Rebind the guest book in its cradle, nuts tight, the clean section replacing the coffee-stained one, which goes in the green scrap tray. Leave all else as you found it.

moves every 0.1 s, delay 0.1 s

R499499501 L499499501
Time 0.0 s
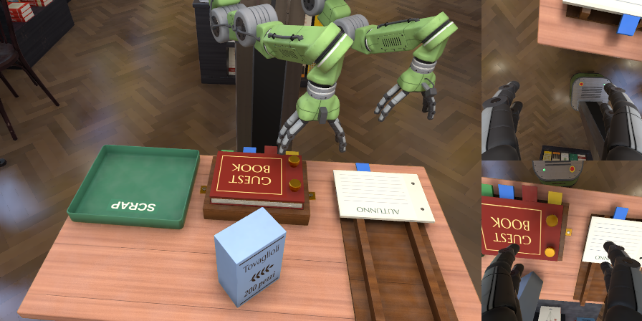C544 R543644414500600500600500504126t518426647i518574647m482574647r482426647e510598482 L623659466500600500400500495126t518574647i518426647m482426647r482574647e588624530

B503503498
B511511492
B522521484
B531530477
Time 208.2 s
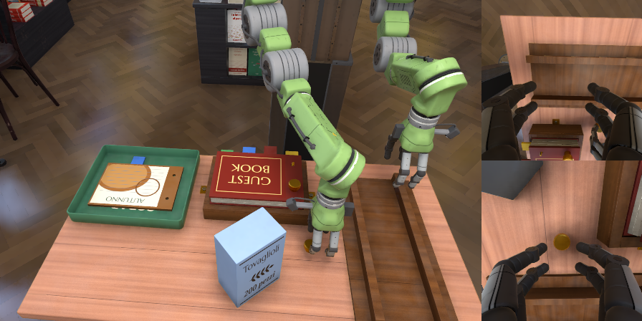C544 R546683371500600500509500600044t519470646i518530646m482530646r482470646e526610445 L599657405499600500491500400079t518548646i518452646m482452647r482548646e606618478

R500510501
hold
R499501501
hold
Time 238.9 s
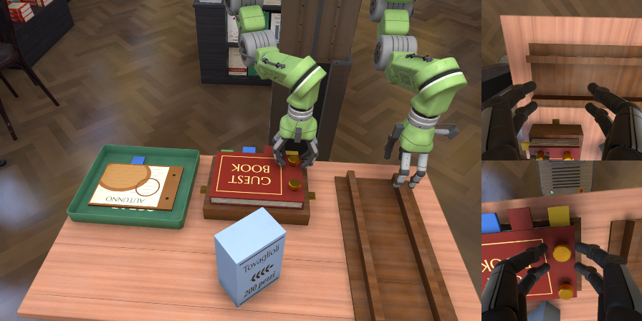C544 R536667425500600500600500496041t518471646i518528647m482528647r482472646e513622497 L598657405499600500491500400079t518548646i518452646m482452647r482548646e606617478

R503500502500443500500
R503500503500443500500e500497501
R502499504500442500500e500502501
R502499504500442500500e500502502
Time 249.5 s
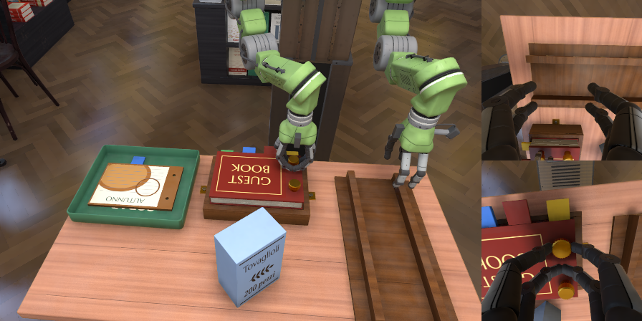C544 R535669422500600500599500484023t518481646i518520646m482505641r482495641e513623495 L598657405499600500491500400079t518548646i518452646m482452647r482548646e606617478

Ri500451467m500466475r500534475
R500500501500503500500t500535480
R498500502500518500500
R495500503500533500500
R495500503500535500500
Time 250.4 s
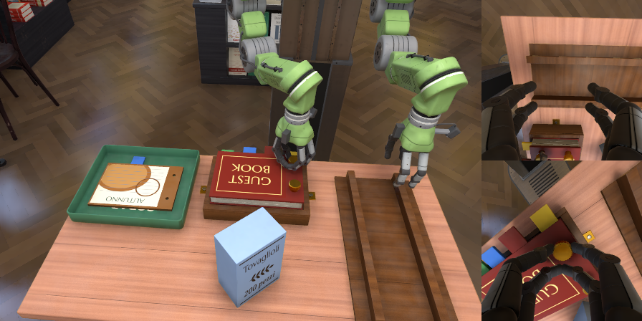C544 R534669424500600500575500434021t517483646i518520646m482504642r482495642e513626495 L599657405499600500491500400079t518548646i518452646m482452647r482548646e606617478

R496500499
hold
R496500499499501501500
hold
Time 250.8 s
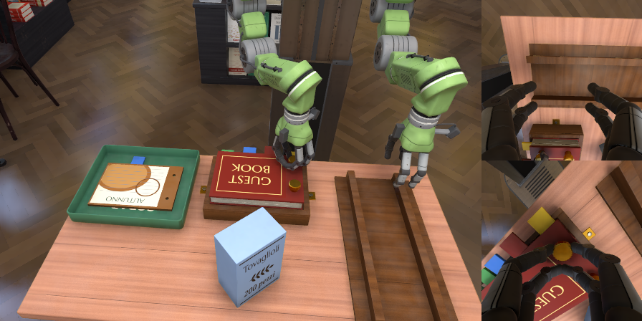C544 R534669424501600501569500428021t517483646i518520646m482504642r482495642e513627495 L599657405499600500491500400079t518548646i518452646m482452647r482548646e606617478

Re500489501
hold
Rt502533481i499451466e500492500
Ri499451466
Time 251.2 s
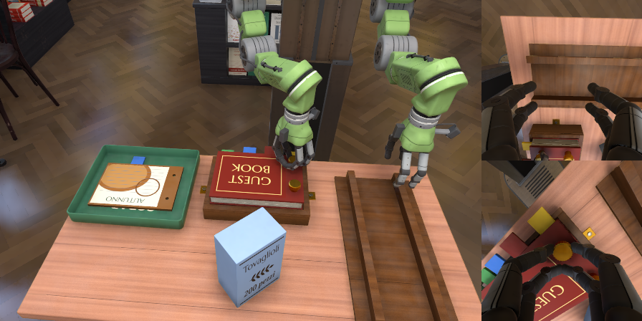C544 R534669424500600500569500428021t517483645i518520646m482504642r482495642e513626496 L599657405499600500491500400079t518548646i518452646m482452647r482548646e606617478

Ri498451466
Rt501526487i499460477m500473482r500527482
Rt500509497i499485495m500490495r500510495
Rt500499500i500500501m500500501r500500501
Rt500499500i500501500m500501500r500499500
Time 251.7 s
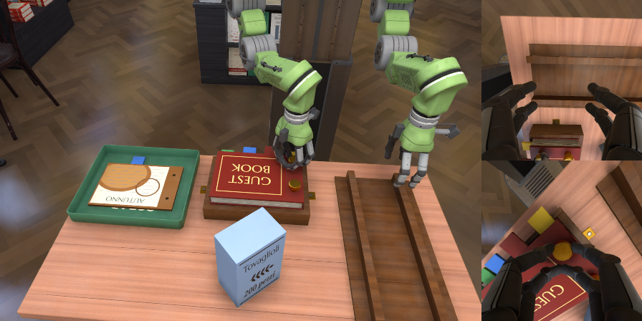C544 R534669424500600500569500428023t518482646i518521647m482505642r482495642e513625496 L599657405499600500491500400079t518548646i518452646m482452647r482548646e606617478

Rt500498500i500501500m500501500r500499500
Rt500498500i500500499m500501499r500499499
Rt500494500i500503499m500507501r500493501
Rt500491500i500507499m500516502r500484502
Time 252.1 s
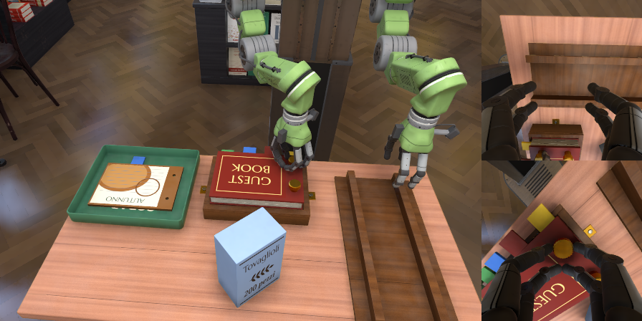C544 R532669424500600500569500427029t518479646i518525647m482507643r482492643e512625496 L598657405499600500491500400079t518548646i518452646m482452647r482548646e606617478

Rt500493500i500507499m500518503r500483503
Rt501497501i500503500m500514503r500486503
Ri500499500m500508502r500492502
Rm500504501
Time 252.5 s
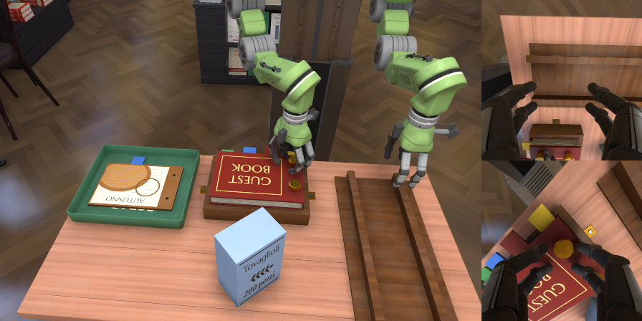C544 R533669424500600500569500427043t518472646i518531646m482525646r482475646e512625496 L598657405499600500491500400079t518548646i518452646m482452647r482548646e606617478

R500498500r500498500
R500491501m500502500r500498500
R497483501500501500500t500497500i500501500m500503500r500497500
R486479500500503500500t500492499i500507500m500509500r500491500
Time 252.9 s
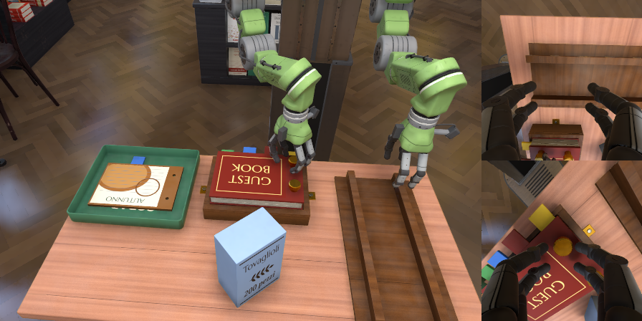C544 R532667424500600500569500427041t519472647i518529646m482528646r482472646e513624496 L598657405499600500491500400079t518548646i518452646m482452647r482548646e606617478

R472479498500506500500t500487499i500513500m500513500r500486500
R460486496500509500500t500483500i500517500m500517500r500483500e495487500 Le500501500
R453494494500511500500i500514500m500514500r500486500
R450498494500512501500
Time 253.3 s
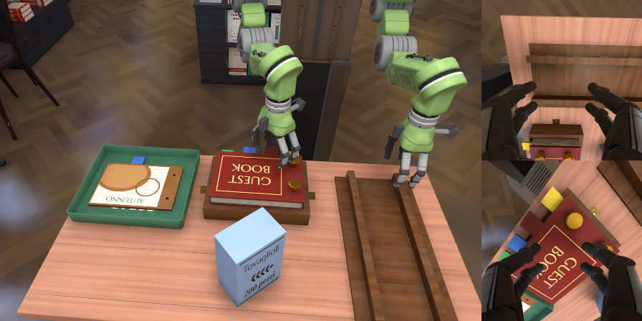C544 R519660422501600500561499420069t519457647i518542647m482542647r482458647e511619496 L599657405499600500491500400079t518548646i518452646m482452647r482548646e606617478

R449498494500512501500t500497500
R449497494500512501500
R449497495500512501500
R449497495500511501500
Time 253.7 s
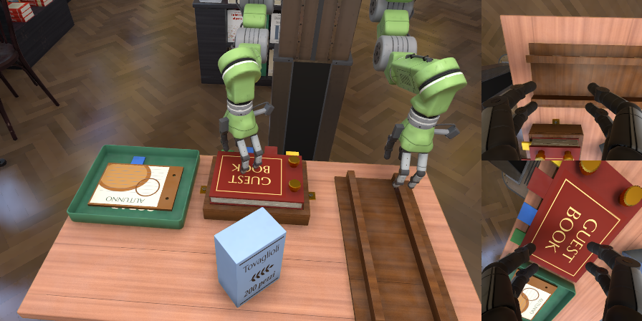C544 R496659420500600500545500411079t519452647i518547646m482548647r482452646e508618493 L598657405499600500491500400079t518548646i518452646m482452647r482548646e606617478

R450498494500511501500
R450498494500512501500
R449497494500512501500
R449497494499512501500
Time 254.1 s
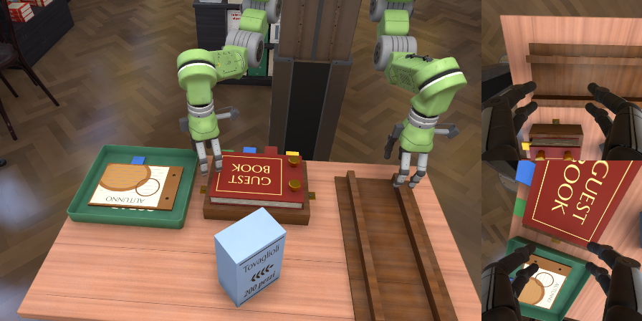C544 R474658417501600500528500404079t519452647i518547646m482548646r482452646e503617487 L598657405499600500491500400079t518548646i518452646m482452647r482548646e606617478

R450497494499511501500
R453497495500511501500
R458497496500510501500
R469498497499507501500
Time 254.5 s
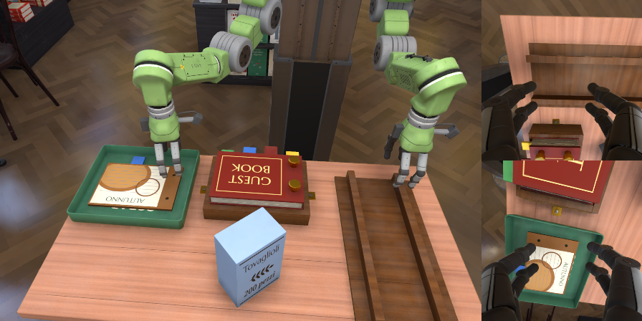C544 R452657415501600500512500401079t519452647i518548646m482548646r482452646e493615478 L598657405499600500491500400079t518548646i518452646m482452647r482548646e606617478

R481499498499504501500
R492499499500502501500
hold
hold
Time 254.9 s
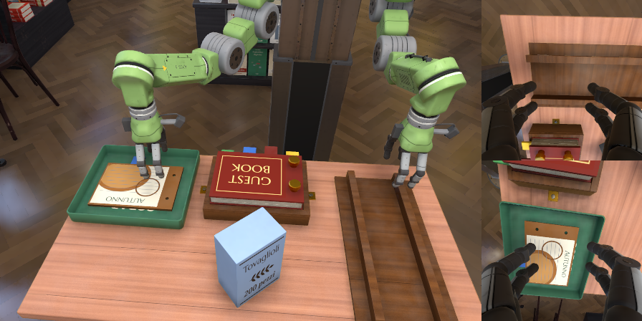C544 R445657414500600500506500400079t519452647i518548646m482548646r482452646e488614474 L598657405500600500491500400079t518548646i518452646m482452647r482548646e606617478

hold
R501499501
R501499501
R502499501
hold
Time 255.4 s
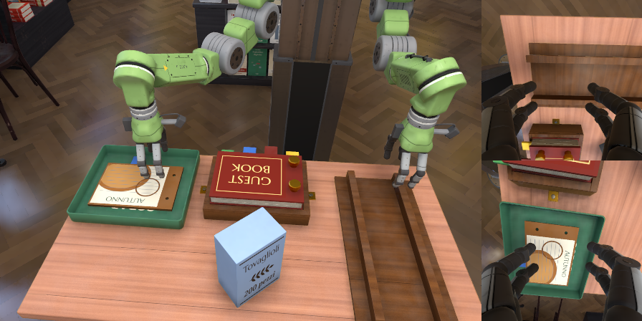C544 R445657414500600500506500400079t519452647i518548646m482548646r482452646e488614475 L598657405499600500491500400079t518548646i518452646m482452647r482548646e606617478

hold
hold
hold
hold
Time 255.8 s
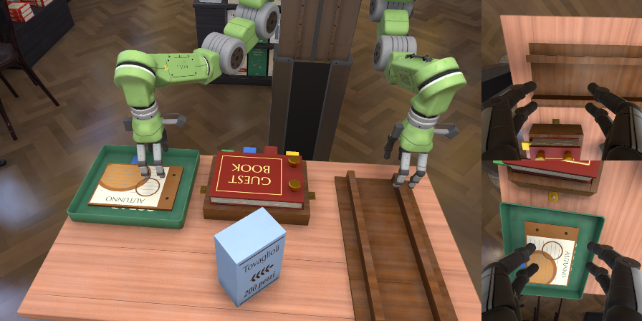C544 R445657414500600500506500400079t519452647i518548646m482548646r482452646e488614475 L598657405499600500491500400079t518548646i518452646m482452647r482548646e606617478

hold
hold
hold
hold
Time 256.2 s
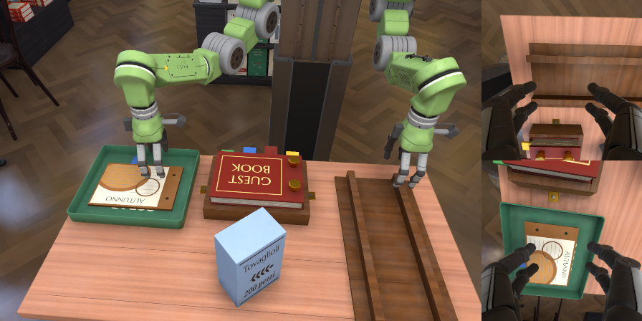C544 R445657414500600500506500400079t519452647i518548646m482548646r482452646e488614475 L598657405499600500491500400079t518548646i518452646m482452647r482548646e606617478

done
